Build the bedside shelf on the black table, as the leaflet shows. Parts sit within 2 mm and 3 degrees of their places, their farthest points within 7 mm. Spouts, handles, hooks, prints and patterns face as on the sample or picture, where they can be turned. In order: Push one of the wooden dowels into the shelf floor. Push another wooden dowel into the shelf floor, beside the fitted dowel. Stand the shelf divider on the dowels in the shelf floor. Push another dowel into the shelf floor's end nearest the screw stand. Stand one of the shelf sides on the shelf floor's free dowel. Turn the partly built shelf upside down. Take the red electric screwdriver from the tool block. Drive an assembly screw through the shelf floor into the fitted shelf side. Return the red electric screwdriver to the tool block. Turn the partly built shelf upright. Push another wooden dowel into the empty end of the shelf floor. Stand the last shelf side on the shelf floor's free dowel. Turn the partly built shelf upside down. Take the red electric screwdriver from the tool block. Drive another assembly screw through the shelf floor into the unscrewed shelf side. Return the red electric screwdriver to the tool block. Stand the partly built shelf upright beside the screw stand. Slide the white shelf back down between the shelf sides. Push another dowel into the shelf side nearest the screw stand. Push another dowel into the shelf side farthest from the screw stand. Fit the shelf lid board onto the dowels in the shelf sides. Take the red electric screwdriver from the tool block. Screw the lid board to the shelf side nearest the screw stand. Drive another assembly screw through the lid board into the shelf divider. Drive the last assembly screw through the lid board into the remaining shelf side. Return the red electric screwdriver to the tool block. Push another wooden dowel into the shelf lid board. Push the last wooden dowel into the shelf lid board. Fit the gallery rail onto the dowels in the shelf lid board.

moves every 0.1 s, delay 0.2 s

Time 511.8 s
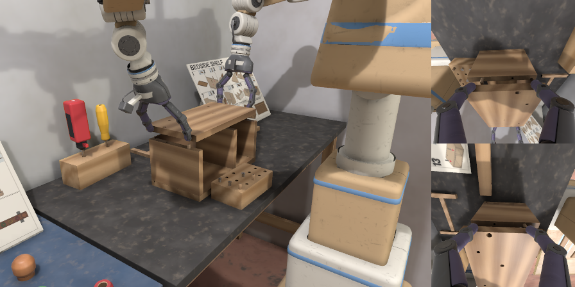C521 R515565505490598485583500445087t500446646i500550647e567478538 L471566438523591534417500555100t500559646i500442647e473482367

R497503491 L507502508
R497502491 L507503509
R497502491 L507502509
R496502491498500502500 L507501509
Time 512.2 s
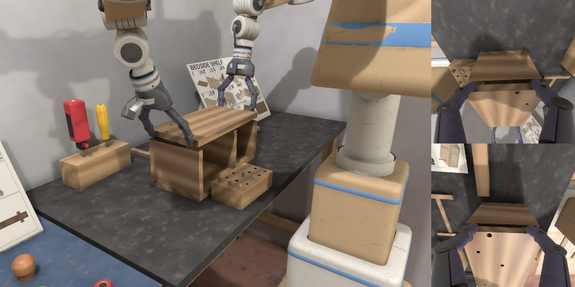C521 R515568504490598485583500445087t500446646i500550647e568480538 L472568438523591534417500555100t500559646i500442647e473483366

R496502491 L506502508
R496502491 L506502508
Li500507501
R496501491 L507501508
